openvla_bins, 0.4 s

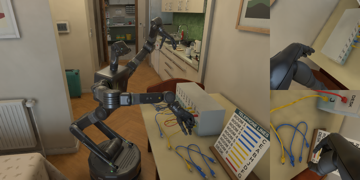R 288 233 992, 22 88 -41, 73 14 67, 14, tips 15 27 124, 15 67 125, 6 43 74, -10 40 66, -21 39 60. L 266 -345 1495, 2 92 40, -92 -15 37, 96, tips 15 12 123, 21 -106 124, 4 -106 125, -13 -107 122, -28 -104 102. Base. Camera 1557, -2 -92 -40

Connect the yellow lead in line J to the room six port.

126 169 98 183 209 132 35 128 128 128 128 128 128 128 128 128 128 128 128 128 128 128 128 128 128 128 128 128 255 128 128 128 128 128 128 128 128 128 128 128 128 128 128 128 128 128 128
